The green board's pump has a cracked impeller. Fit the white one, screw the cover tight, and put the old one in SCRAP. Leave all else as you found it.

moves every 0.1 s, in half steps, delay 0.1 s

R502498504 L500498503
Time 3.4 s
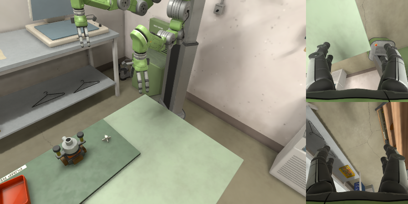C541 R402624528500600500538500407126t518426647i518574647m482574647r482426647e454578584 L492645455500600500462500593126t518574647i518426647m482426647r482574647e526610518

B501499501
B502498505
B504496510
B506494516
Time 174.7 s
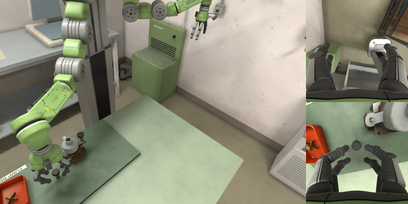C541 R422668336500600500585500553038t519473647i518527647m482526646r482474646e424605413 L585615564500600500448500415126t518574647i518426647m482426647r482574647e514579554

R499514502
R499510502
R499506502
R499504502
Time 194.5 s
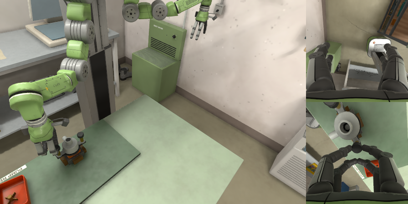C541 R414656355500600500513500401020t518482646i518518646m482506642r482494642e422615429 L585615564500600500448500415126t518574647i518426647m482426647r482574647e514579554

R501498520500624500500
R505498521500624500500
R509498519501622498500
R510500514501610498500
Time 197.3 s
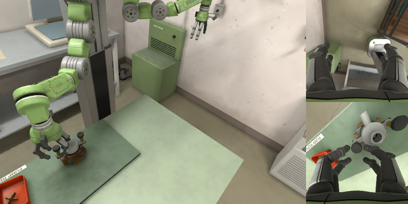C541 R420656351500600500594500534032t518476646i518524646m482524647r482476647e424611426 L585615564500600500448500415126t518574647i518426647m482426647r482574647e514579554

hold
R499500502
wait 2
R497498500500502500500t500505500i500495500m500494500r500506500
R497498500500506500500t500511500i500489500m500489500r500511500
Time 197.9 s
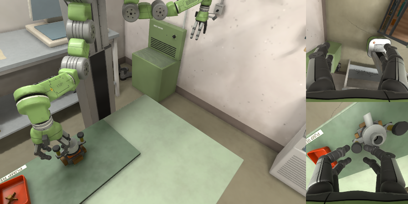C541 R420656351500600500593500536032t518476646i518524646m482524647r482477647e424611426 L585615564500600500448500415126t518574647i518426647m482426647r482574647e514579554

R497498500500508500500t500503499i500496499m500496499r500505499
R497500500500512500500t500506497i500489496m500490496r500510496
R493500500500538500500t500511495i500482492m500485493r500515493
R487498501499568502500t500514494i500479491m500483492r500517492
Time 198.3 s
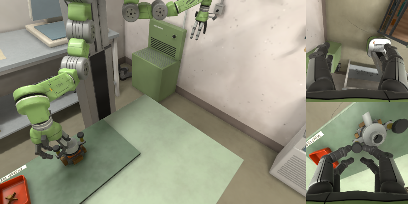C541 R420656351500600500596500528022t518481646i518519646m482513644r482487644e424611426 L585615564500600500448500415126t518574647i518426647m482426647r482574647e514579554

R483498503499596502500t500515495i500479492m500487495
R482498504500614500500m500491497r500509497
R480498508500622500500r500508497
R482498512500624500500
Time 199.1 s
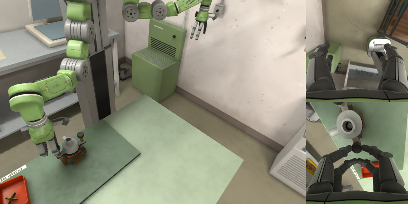C541 R414656354500600500525500403020t518482646i518518646m482506642r482494642e422615428 L585615564500600500448500415126t518574647i518426647m482426647r482574647e514579554

R501498520500624500500
R505498521499624502500
R509498519499624502500
R510498514500614500500
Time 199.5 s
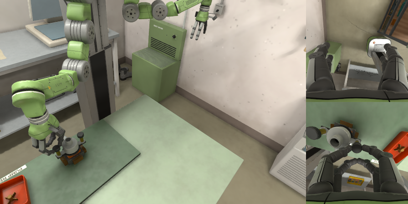C541 R415656358499600500441500420020t518482646i518518646m482506642r482494642e423618431 L585615564500600500448500415126t518574647i518426647m482426647r482574647e514579554

R506498509500572500500
R502498504500528500500
hold
hold
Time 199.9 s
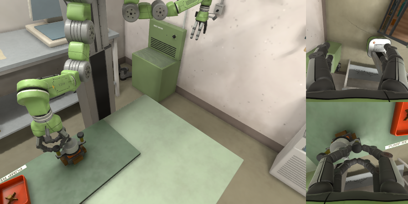C541 R416656359500600500412500452020t518482646i518518646m482506642r482494642e423618432 L585615564500600500448500415126t518574647i518426647m482426647r482574647e514579554

R496498502498498499500t500511496i500484494m500494497r500507497
R496498502498494499500t500504499i500494498m500498499r500502499
R497498500500490500500t500499500i500501500m500501500r500499500
R497498500500482500500i500501500m500501500r500499500
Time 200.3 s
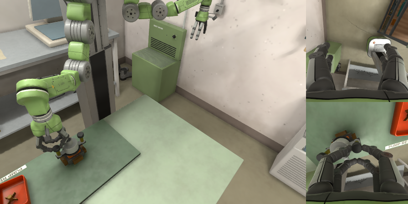C541 R416656359500600500414500450022t518481647i518519646m482506643r482494643e423618432 L585615564500600500448500415126t518574647i518426647m482426647r482574647e514579554

R492500497500452500500t500499500i500502500m500502500r500498500
R489500495500420500500t500498500i500502500m500502500r500498500
R488498489500396500500t500495500i500505500m500508501r500492501
R490498486500384500500i500503500m500512503r500488503
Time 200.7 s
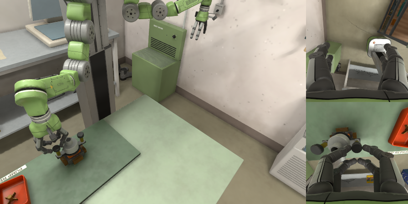C541 R415656358500600500441500419027t519479647i518521647m482509643r482491643e422617431 L585615564500600500448500415126t518574647i518426647m482426647r482574647e514579554

R496498482500378500500t500498500m500512503r500488503
R498500482500376500500m500509502r500491502
R503498482500376500500m500505501r500495501
R506498485501376498500m500503501r500497501
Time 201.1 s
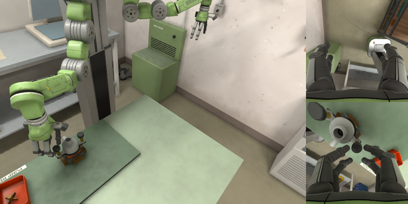C541 R414656354500600500524500403033t518476647i518524647m482521646r482478646e422614428 L585615564500600500448500415126t518574647i518426647m482426647r482574647e514579554

R509498487500376500500
R514498490500376500500
R516498494500376500500m500501500
R517498497500378500500
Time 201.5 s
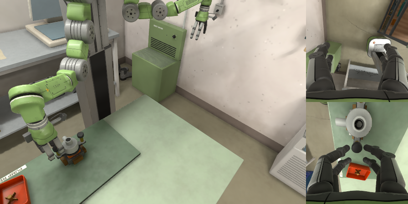C541 R416656351500600500591500458033t519476647i518524647m482523647r482476647e423612426 L585615564500600500448500415126t518574647i518426647m482426647r482574647e514579554

R516500499500386500500
R513500502500402500500
R508498503500440500500
R502498504500476500500
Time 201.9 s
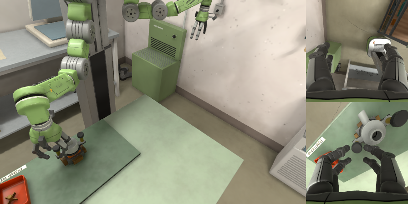C541 R420656351500600500595500531033t519476647i518524647m482524647r482476647e424611426 L585615564500600500448500415126t518574647i518426647m482426647r482574647e514579554

hold
hold
R499498502500504497500t500503500i500497500m500497500r500503500
R499498502500506497500t500509500i500492500m500492500r500508500
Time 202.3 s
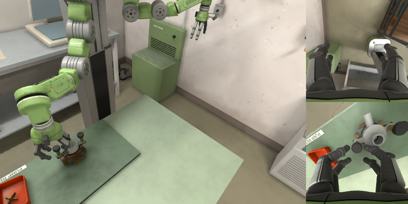C541 R420656351500600500593500536032t519476647i518524647m482524647r482476647e424611426 L585615564500600500448500415126t518574647i518426647m482426647r482574647e514579554

R497498500500506500500t500502500i500498500m500498500r500502500
R496500502500512500500t500506498i500491497m500491497r500509497
R493500500500538500500t500511495i500484494m500485494r500515494
R487498501500570500500t500515494i500479492m500480492r500520492
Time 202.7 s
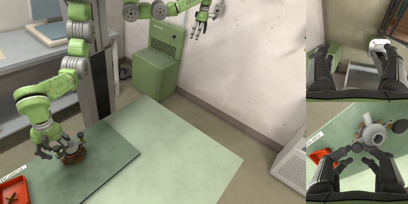C541 R420656351500600500596500528022t518481646i518519646m482516645r482484645e424611426 L585615564500600500448500415126t518574647i518426647m482426647r482574647e514579554

R483498503500598500500m500486494r500514494
R480498503500614500500t500515495i500479492m500491497r500509497
R481498509500622500500m500492497r500508497
R484498513500624500500
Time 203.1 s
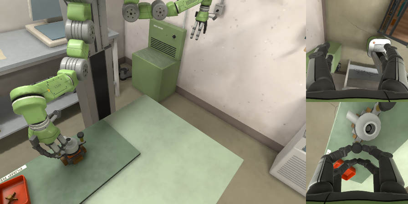C541 R416656351501600500591500458020t518482646i518518646m482506642r482494642e422613426 L585615564500600500448500415126t518574647i518426647m482426647r482574647e514579554

R484498516500624500500t500515494
R487498518500624500500
R493498520500624500500
R498498520500624500500
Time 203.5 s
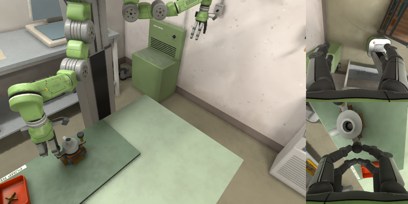C541 R414656354501600500524500403020t518482646i518519646m482506642r482494642e422615429 L585615564500600500448500415126t518574647i518426647m482426647r482574647e514579554

R501498520500624500500
R503498520500624500500
R507498517501622498500
R510498514501612498500
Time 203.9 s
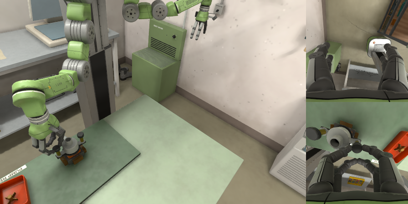C541 R415656358500600499440500420020t518482646i518518646m482506642r482494642e422618432 L585615564500600500448500415126t518574647i518426647m482426647r482574647e514579554

R506498509500572500500
R501498506500528500500
hold
hold
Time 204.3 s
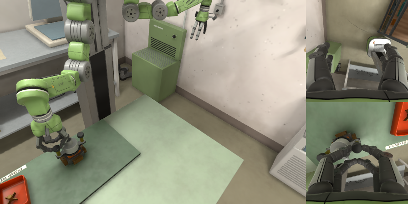C541 R416656359501600500412500452020t519482646i518518646m482506642r482494642e423618432 L585615564500600500448500415126t518574647i518426647m482426647r482574647e514579554

Rt500508497i500489496m500496498r500504498
R496498502500494500500t500501500i500500501m500499500r500501500
R496498502500490500500t500499500i500501500m500501500r500499500
R496500502500480500500t500499500i500502500m500502500r500498500
R492500497500452500500t500499500m500502500r500498500
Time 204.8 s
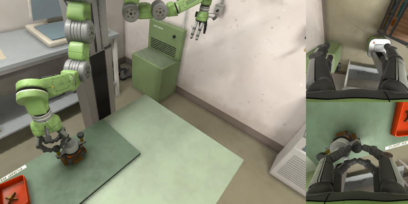C541 R416656359501600500414500448024t519480647i518520647m482507642r482493642e423618432 L585615564500600500448500415126t518574647i518426647m482426647r482574647e514579554

R490500493500420500500t500498500i500502500m500503500r500497500
R489498487500396500500t500495500i500505500m500510502r500490502
R490500486500382500500i500503500m500512503r500488503
R494498484500376500500t500498500m500511503r500489503
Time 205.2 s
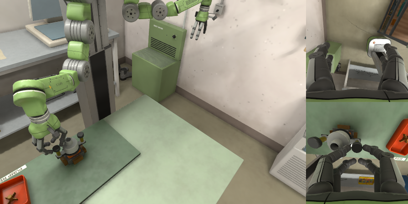C541 R414656357500600500458500409031t519477647i518523647m482514643r482487643e422616430 L585615564500600500448500415126t518574647i518426647m482426647r482574647e514579554

R498498482500376500500m500507502r500492502
R503498482498376499500
R506498485498376499500m500503501r500497501
R509500487500376500500
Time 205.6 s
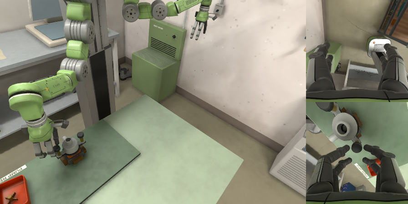C541 R414656353501600500545500411033t519476647i518524647m482522646r482477646e422614427 L585615564500600500448500415126t518574647i518426647m482426647r482574647e514579554

R513498489500376500500
R516498492498376499500
R517498497498378499500
R516498502498386499500
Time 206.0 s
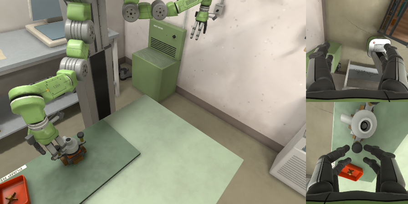C541 R417656351501600500598499478033t519476647i518524647m482524646r482476647e423612426 L585615564500600500448500415126t518574647i518426647m482426647r482574647e514579554

R514498505500402500500
R508498503500440500500
hold
R499500502500496500500
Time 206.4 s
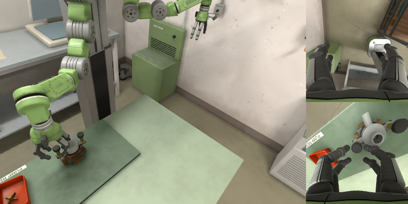C541 R420656351501600500594499535033t519476647i518524647m482524646r482476647e424611426 L585615564500600500448500415126t518574647i518426647m482426647r482574647e514579554

hold
hold
R499498502497504500500t500504500i500497500m500498500r500503500
R499498502497506500500t500509500i500491500m500492500r500508500
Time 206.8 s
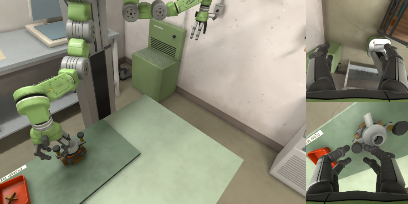C541 R420656351500600500594499535033t519476647i518524647m482524646r482476647e424611426 L585615564500600500448500415126t518574647i518426647m482426647r482574647e514579554

R499498502500506500500t500513500i500488500m500488500r500512500
R497498500500512500500t500503500i500489500m500489500r500511500
R493498500500538500500t500511494i500485493m500488494r500513494
R488500499500568500500t500522488i500469483m500476486r500524486
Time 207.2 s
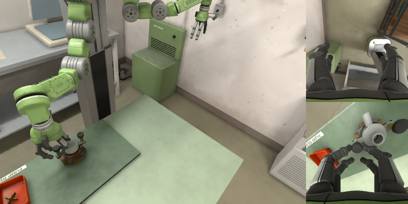C541 R420656351500600500596500527022t519481648i518519648m482513646r482488647e424611426 L585615564500600500448500415126t518574647i518426647m482426647r482574647e514579554

R483500500500598500500t500531482i500460473m500469478r500531477
R480496503500614500500t500530484i500461475m500475483r500525483
R481496509500622500500t500531483i500459474m500474483r500526483
R482496512500624500500t500531484m500474484
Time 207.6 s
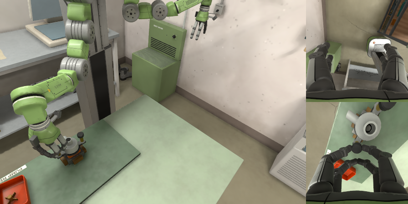C541 R416657351500600500591500458019t519483646i518518646m482505641r482496641e422613426 L585615564500600500448500415126t518574647i518426647m482426647r482574647e514579554

R484496516498624499500
R489496519500624500500
R493496520500624500500
R498496520500626500500
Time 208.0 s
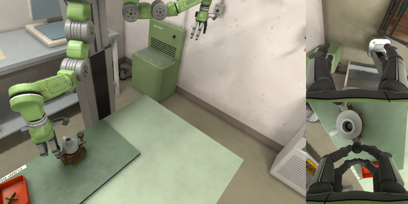C541 R414657354500600500524500403019t518483646i518518647m482505641r482495641e422615429 L585615564500600500448500415126t518574647i518426647m482426647r482574647e514579554

R501496520500626500500
R503496520500624500500
R507496517500622500500
R510498514498612499500
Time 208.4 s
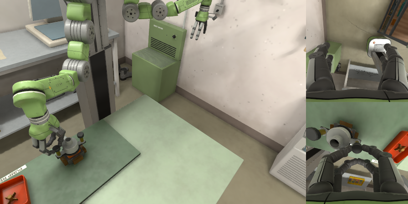C541 R415657358500600500440500420019t518483646i518518646m482505641r482495641e423618432 L585615564500600500448500415126t518574647i518426647m482426647r482574647e514579554

R506498509498572499500
R501496506500530500500
R498498503500498500500
hold
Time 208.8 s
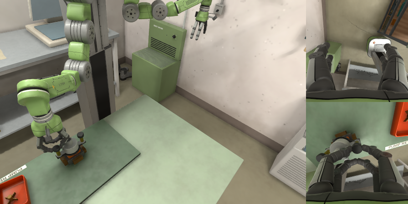C541 R416657359500600500413500451019t517483646i518518646m482505641r482495641e423618432 L585615564500600500448500415126t518574647i518426647m482426647r482574647e514579554

hold
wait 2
R498496503500502500500t502528486i499461477m500476485r500524485
Rt501513495i499481492m500489494r500511494
Rt500499500i500500501m500500501r500501500
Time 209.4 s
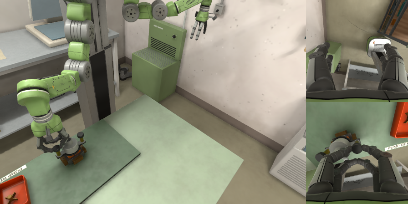C541 R416657359500600499414500448019t517483646i518518647m482505641r482495641e423618432 L585615564500600500448500415126t518574647i518426647m482426647r482574647e514579554

R498496503i500501500m500501500r500499500
Rt500499500i500501500m500501500r500499500
R499496502t500499499i500502499m500501499r500499499
Rt500497500i500503500m500503500r500497500
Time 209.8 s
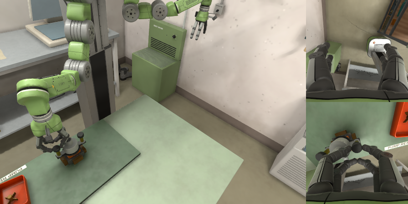C541 R416656359500600499414499449024t517480647i518520647m482507642r482493642e423618432 L585615564500600500448500415126t518574647i518426647m482426647r482574647e514579554

R500492500501500498500t501490500i500509500m500514503r500485503
R499484502t501492500i500507500m500517504r500483504
R499474502t501496500m500515504r500485504
R499462504m500509502r500491502
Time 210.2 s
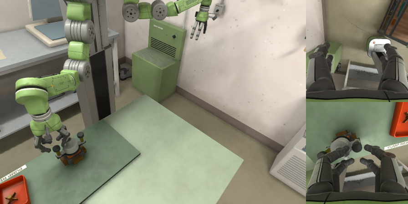C541 R416654359500600500414500449040t518472647i518527647m482521645r482479645e423617431 L585615564500600500448500415126t518574647i518426647m482426647r482574647e514579554

R500452507
R499448522
R502444538m500502500
R502444546r500499500
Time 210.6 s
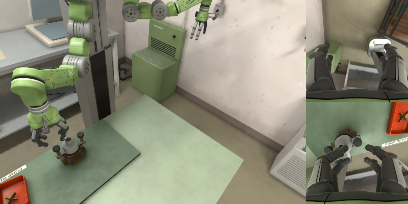C541 R416645362500600500414500449040t518472647i518528647m482527646r482473646e423609435 L585615564500600500448500415126t518574647i518426647m482426647r482574647e514579554

R502450546
R501462540
R501474530
R499486522
